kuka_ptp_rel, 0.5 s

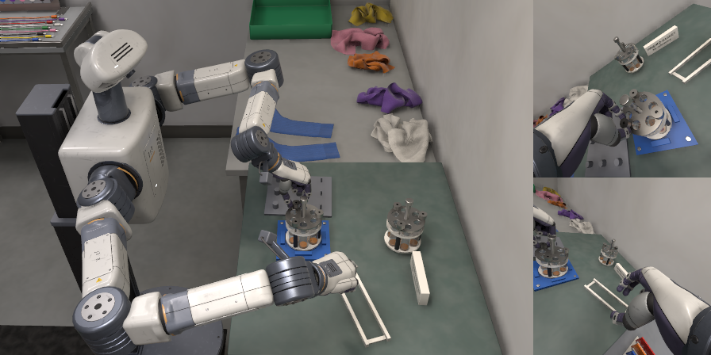R joints 107 76 -96 87 125 -62 -23, 559 -375 183, 0 31 -95, 82 54 18, 38, tips 14 20 125, 24 73 125, 6 73 125, -10 40 66, -22 39 60. L joints 100 8 -92 106 65 -99 107, 490 -58 111, 0 0 -100, -98 -21 0, 6, tips 14 -33 125, 16 -63 125, 7 -45 64, -10 -42 58, -21 -41 53. Torso joints 617. Camera 495 -1081 1069, -6 76 -65, 100 4 -4

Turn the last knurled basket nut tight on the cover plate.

R: PTP_REL {A1 0.05, A2 0.11, A3 0.02, A4 0.13, A5 -0.02, A6 -0.01, A7 0.04}
L: PTP_REL {A1 0.04, A2 -0.02, A3 0.02, A4 0.09, A5 0.02, A6 -0.07, A7 0.09}
L: GRIP(13.4)
L: SET_thumb({thumb_x -1.2, thumb_y 16.8, thumb_z 3.2})
L: SET_index({index_x -0.8, index_y -12.1, index_z 2.1})
L: SET_middle({middle_x 0.0, middle_y 0.1, middle_z 3.6})
L: SET_ring({ring_x 0.1, ring_y 0.0, ring_z 2.4})
L: SET_little({little_x 0.0, little_y 1.0, little_z 2.4})
